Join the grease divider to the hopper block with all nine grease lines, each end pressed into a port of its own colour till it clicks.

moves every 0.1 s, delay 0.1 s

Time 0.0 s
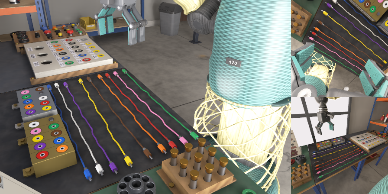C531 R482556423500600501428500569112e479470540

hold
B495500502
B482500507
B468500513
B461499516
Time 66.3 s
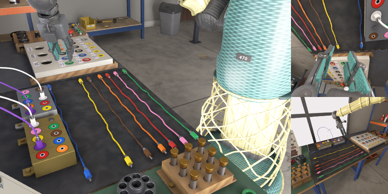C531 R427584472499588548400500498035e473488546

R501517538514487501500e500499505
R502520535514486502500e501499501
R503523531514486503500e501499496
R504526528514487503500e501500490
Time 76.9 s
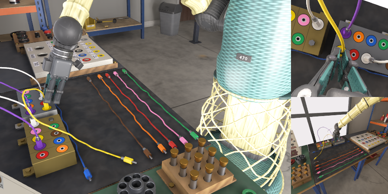C531 R420612437468593482453502588008e478483534

R501497499
hold
hold
R501499500500500500500
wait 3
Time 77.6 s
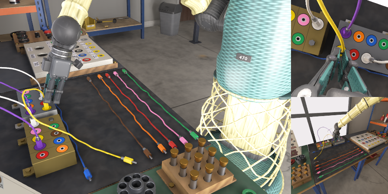C531 R420612437469593482454502589008e478483534

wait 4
R501499500500500500527
hold
hold
R500500500
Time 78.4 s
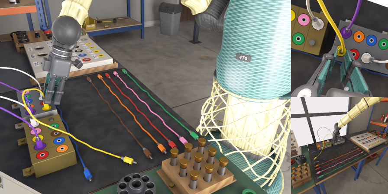C531 R420611437469593482454502589031e478483534

R500498500
R503489501
R507478503
R511466504e511485518
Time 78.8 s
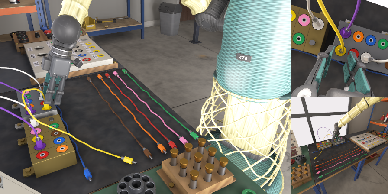C531 R421609437469593482454502589035e480481536

R513458505500501500500e514482521
R514452503500503500500e518480518
R516451498501506499500e520480510
R519460488503510495500e515487494
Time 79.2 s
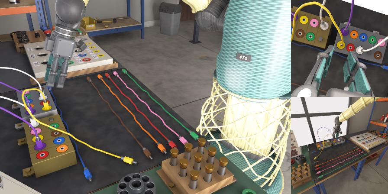C531 R426590439468593483456502590035e487473544

R522473478504513491500e507495480
R522489474505513487500
R523497473505512485500
R525500472505510484500
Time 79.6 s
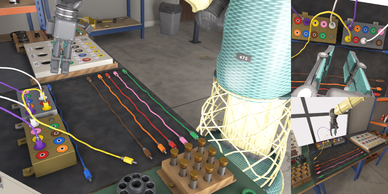C531 R436580430480598493473501596035e488473533

R528500469504510484500e491516471
R529501468503510484500
R529501470502510483500
R530501470501510483500
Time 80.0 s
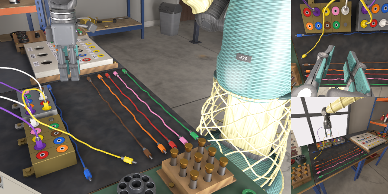C531 R446580419500600500487500599035e486478524

R531503470500510484500e490518479
R531505471500510484500e488519482
R530507472499510483500
R530511472498510483500
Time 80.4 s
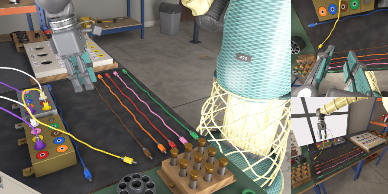C531 R459581406524597500502500600035e482485514

R530516474498510484500
R528521476497510484500
R526526478497510484500e481530494
R523531482496510484500
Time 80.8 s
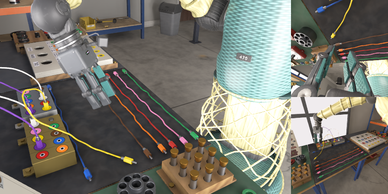C531 R472587395546589492516500599035e477493507

R519535485495510484500
R515539489495509483500
R512540491494508483500
R507538494494506484500
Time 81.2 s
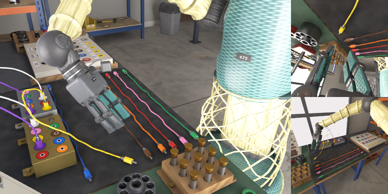C531 R481601388564575481529500596035e468508506

R504533497494504486500
R501527499495502489500e482541506
R499522500496501491500
R499515501497501493500
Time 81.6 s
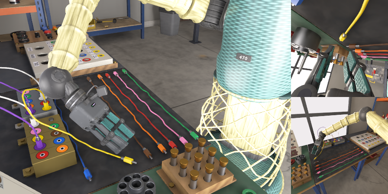C531 R483615386576558471535500594035e460527508

R500509501498501496500
R500504500499500498500
hold
hold
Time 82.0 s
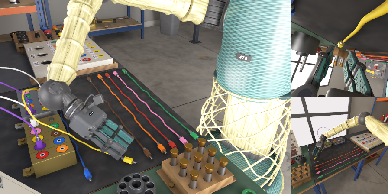C531 R482620386580551469536501593035e457534509

hold
hold
R501500500500501500484
R501500501500506500500
R500500501501511500500
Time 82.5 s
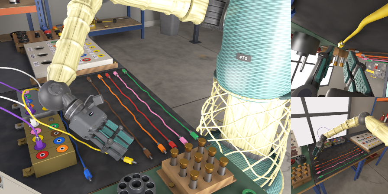C531 R482620386579551466539500592021e457534510

R500502501501511500500
R500506500500509500500
R500510500500505500500
R501511500
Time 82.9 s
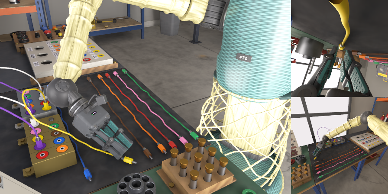C531 R482623386574551457551500586019e455533515

R501509500
R501506500
R500502500
hold
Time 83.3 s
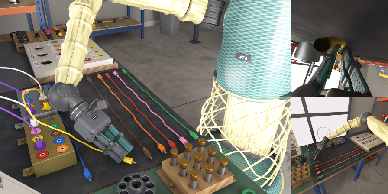C531 R482625386574551457551500586019e455535514

hold
R500501500500500501481
hold
hold
R500501499500500500500
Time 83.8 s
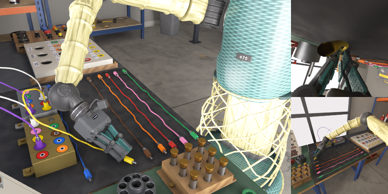C531 R482625386574552457551500586008e455534514

hold
hold
R500496500501500502500
R500488499502500504500
